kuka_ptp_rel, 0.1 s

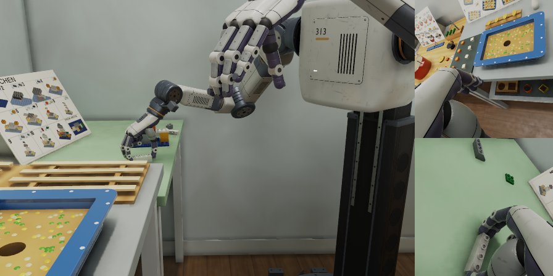R joints -10 45 14 111 36 -69 18, 464 -460 782, 0 0 -100, 98 -21 0, 60, tips 15 7 124, 24 82 125, 6 83 125, -10 40 66, -21 39 59. L joints 75 38 -45 104 54 -103 45, 592 199 1085, 0 0 -100, -100 0 0, 96, tips 15 12 123, 21 -106 124, 4 -106 125, -13 -107 122, -28 -104 102. Torso joints 648. Base. Camera 941 592 1150, -55 -79 -26, -82 58 -1

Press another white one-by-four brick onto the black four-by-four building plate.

R: GRIP(44.0)
R: SET_thumb({thumb_x 0.1, thumb_y 2.3, thumb_z -0.9})
R: SET_index({index_x 0.0, index_y -1.5, index_z -1.0})
R: SET_middle({middle_x 0.0, middle_y -2.5, middle_z -1.1})
R: SET_little({little_x 1.0, little_y 0.0, little_z -1.4})
